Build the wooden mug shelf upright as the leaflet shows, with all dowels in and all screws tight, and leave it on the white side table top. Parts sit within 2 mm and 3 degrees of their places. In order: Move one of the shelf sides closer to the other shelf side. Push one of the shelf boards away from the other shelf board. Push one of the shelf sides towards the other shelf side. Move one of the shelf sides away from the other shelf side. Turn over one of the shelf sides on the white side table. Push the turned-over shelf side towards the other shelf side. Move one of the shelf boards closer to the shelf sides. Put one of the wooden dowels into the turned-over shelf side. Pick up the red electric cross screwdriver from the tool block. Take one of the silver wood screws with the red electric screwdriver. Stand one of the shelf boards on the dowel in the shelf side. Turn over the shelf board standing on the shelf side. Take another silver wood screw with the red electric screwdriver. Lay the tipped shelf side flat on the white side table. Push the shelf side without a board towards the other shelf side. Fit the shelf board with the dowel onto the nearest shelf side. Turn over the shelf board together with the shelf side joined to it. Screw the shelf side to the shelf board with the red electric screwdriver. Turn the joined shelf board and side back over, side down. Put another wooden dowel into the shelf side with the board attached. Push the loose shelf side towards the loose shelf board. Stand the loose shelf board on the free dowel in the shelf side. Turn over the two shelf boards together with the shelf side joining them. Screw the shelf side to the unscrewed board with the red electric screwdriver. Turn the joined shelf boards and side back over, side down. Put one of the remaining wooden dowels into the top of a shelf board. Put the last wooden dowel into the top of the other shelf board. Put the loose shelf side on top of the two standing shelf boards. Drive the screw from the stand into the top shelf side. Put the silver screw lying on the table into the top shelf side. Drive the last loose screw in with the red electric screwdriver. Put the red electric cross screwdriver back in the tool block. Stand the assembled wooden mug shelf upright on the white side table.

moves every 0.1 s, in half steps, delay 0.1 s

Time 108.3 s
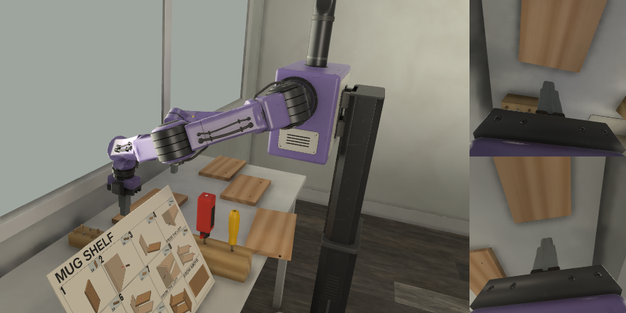C520 R449654611499600502405499532000e531595630 L420658530500600500594500466000e467572468

R500516496
L500500500
hold
hold
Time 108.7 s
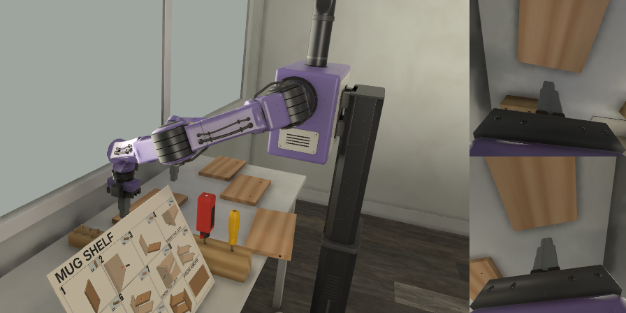C520 R449659609500600500406500535000e530596628 L420659530500600500594500466000e468573468

R502528499 L501528504
R503554497498500501500 L505554507501500502500
R505572496e499510479 L505572509
R500572496e496506478 L505572509
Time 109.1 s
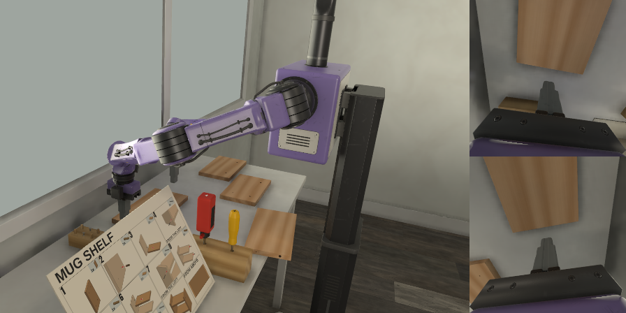C520 R449663609500600500406500534000e531597627 L420663530500600500594500466000e468574470

R498554490 L505554513
R494534483 L507536519
R493516481 L508516521
R493506481 L507506519
